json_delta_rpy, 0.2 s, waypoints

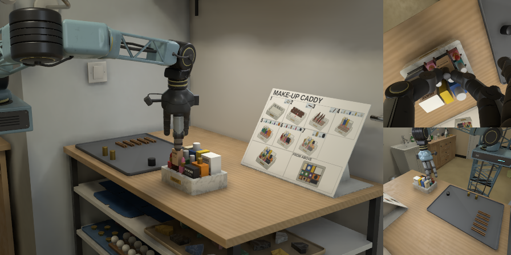R 572 -312 143, 5 13 -99, 42 90 14, 11, tips 0 -19 176, 30 95 176, 0 15 178, -30 95 177. Camera -156 -1680 544, 48 85 -22, 87 -50 -1

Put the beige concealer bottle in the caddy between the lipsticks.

{"arm": {"position": {"x": 0.1, "y": -0.2, "z": -5.5}, "rotation": {"roll": -0.1, "pitch": 0.0, "yaw": -0.1}, "grip": 0.00, "thumb": {"thumb_x": 0.0, "thumb_y": 8.6, "thumb_z": -3.5}, "index": {"index_x": 0.0, "index_y": 0.1, "index_z": -0.1}, "middle": {"middle_x": 0.0, "middle_y": -13.3, "middle_z": -5.1}, "ring": {"ring_x": 0.0, "ring_y": -0.1, "ring_z": 0.1}}}
